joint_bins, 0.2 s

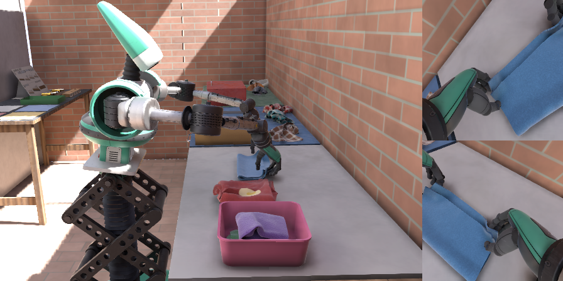R joints 97 23 -105 83 81 -46 63, 556 48 41, -29 31 -90, 95 20 -24, 32, tips 15 23 125, 21 70 125, 4 71 125, -13 71 122, -28 73 109. L joints 84 60 -86 91 74 -61 23, 560 284 35, -24 6 -97, -95 21 25, 32, tips 15 -23 125, 21 -70 125, 4 -70 125, -12 -71 122, -28 -73 109. Torso joints 224. Base. Camera 348 -1544 600, 0 96 -27, 100 0 -2

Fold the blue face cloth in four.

131 127 127 128 122 128 128 85 128 128 128 128 128 128 128 128 128 128 128 128 128 128 128 128 127 130 125 128 131 126 85 128 128 128 128 128 128 128 128 128 128 128 128 128 128 128 128 128 128 128
